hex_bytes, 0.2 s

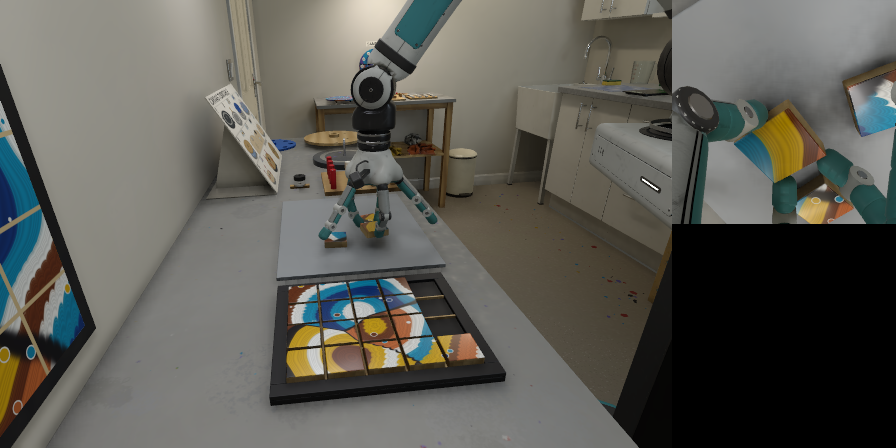R 61 316 693, 0 100 -1, -25 1 97, 47, tips 0 -31 147, 106 -34 135, 18 26 147, -19 26 147, -107 -35 134. Camera 364, -2 41 91, 100 4 0

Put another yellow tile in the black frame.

80C67A7CF82F8353D0CB2800800800800800800800800800800800800800800800
